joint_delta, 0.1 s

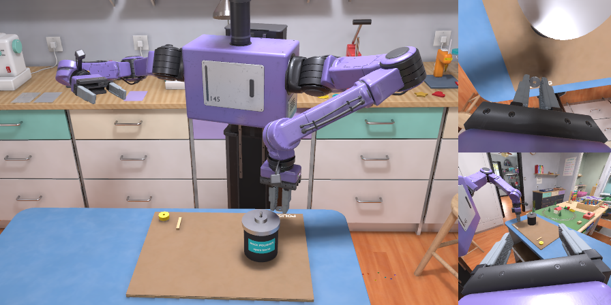R joints 116 133 75 131 0 -83 122, 322 -320 294, 39 91 -12, 91 -37 18, 94. L joints 128 57 41 128 74 77 36, 394 223 69, 0 0 -100, -7 -100 0, 23. Torso joints 708. Camera 1386 466 773, -82 -32 -47, -35 94 -3

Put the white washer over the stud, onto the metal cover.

L531451551408585565409497
